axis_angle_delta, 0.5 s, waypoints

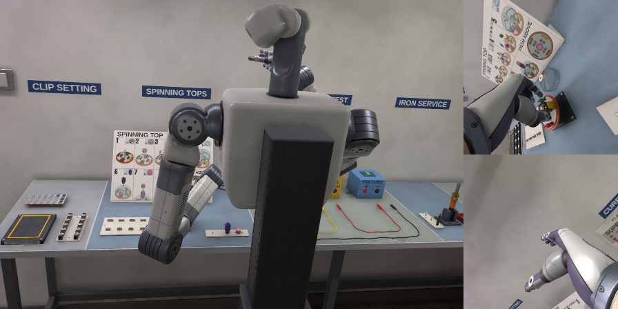R 570 -32 1430, 50 86 12, 86 -51 8, 96, tips 15 -12 123, 21 106 124, 4 106 125, -13 107 122, -28 104 102. L 429 208 877, 2 44 -90, -100 -8 -6, 20, tips 15 -23 124, 15 -72 125, 6 -44 74, -10 -41 66, -22 -39 59. Base. Camera -885 260 1594, 92 -14 -35, -13 -99 8

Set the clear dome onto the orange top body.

right position: 0.0 0.0 0.0
left position: 6.6 1.2 2.2; rotation: -0.75 -0.25 0.62 44.3; gripper: 2.0; thumb: 0.0 0.0 0.0; index: 0.0 0.0 0.0; middle: 0.0 0.0 0.0; ring: 0.0 0.0 0.0; little: 0.0 0.0 0.0
base: 0.0 0.0 0.0
